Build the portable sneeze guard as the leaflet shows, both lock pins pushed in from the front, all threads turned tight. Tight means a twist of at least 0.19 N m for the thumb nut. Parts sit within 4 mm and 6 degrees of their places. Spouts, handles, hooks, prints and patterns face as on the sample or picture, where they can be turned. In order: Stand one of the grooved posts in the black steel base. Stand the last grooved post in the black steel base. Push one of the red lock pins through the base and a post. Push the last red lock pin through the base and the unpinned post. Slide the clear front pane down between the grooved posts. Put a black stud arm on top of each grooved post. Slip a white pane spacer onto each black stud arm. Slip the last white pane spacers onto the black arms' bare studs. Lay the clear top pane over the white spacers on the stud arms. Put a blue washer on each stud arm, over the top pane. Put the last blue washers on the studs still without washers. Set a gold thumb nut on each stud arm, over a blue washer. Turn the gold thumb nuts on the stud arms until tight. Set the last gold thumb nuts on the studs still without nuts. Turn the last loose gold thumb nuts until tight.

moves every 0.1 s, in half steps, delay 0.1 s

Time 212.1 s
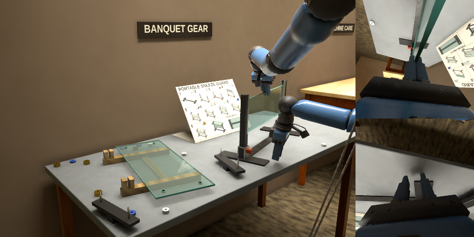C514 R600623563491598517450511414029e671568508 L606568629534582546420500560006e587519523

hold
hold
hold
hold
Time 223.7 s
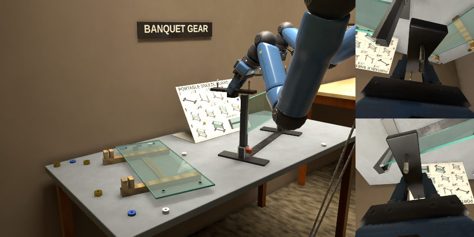C514 R620551664481597517432499427038e652523582 L552554566455582535439500421038e584557485

R580498548508488509500 L568488558500498500500
R562502536507490507500 L553496544
R540502521507494503500 L535500527503500501500
R517500508 L515500512503500501500
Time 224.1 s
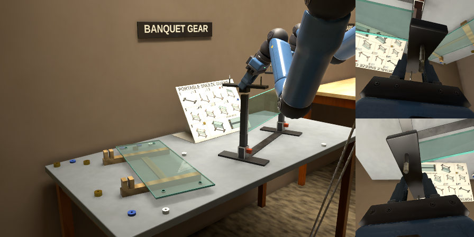C514 R638552675473594520439499420038e663518587 L567551579454582534440499420038e590551495

R502498499500498500500 L501498502
R499496498
hold
hold
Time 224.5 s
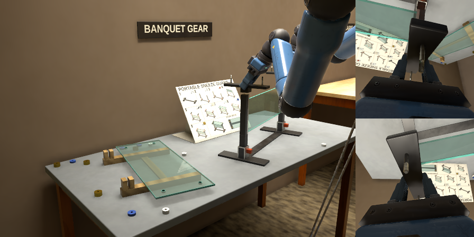C514 R639552676473594520441500420038e664518587 L568551580454582534440500420038e591551496

hold
hold
R501496497 L501498497
hold
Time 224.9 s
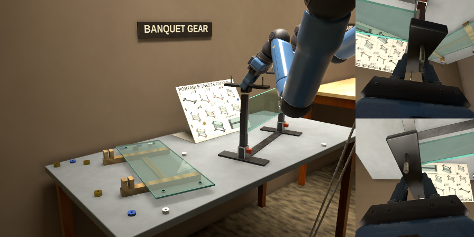C514 R639552676472594520441500420038e664518587 L568551580454582534440500420038e591551496

hold
hold
hold
R500502500 L499500498
R499506498501500502500 L497506499502498499500
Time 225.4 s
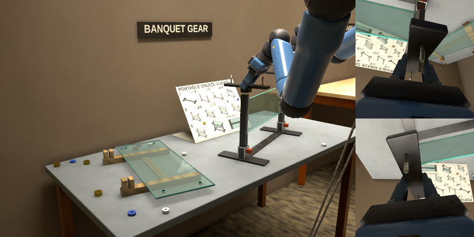C514 R639552676472594520441500420038e664518587 L568551580454582534440500420038e591551496

R497508499 L496508501
R499508498 L497508499
R499508498 L499508498
R502510499 L502510499
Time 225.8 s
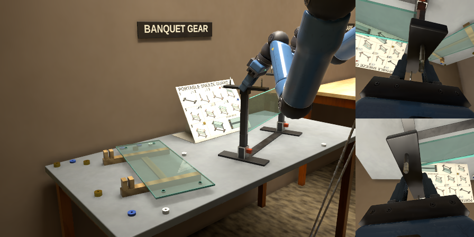C514 R639554676472594521441500420038e664519587 L568553580454582534441501419038e591551495

R502508499 L502508499
R502508499 L501508497
R499508498 L501510497
R499508498 L501510497
